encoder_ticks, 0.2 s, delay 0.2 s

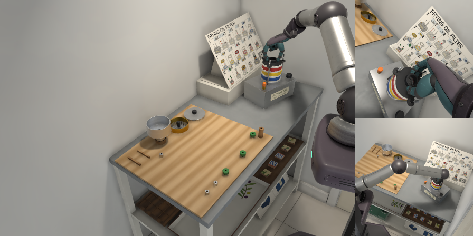R joints 66 63 -8 46 49 64 -89, 404 -589 1089, 2 -1 -100, 100 1 2, 36, tips 15 21 124, 24 71 125, 5 72 125, -10 42 56, -22 42 51. Torso joints 835. Base. Camera 198 854 1769, 39 -71 -59, -90 -42 -8
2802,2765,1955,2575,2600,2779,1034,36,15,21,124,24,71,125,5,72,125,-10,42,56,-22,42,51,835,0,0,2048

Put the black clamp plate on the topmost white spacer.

2803,2764,1956,2578,2600,2778,1032,23,15,20,124,24,73,125,6,73,125,-10,42,56,-22,42,51,835,0,0,2048
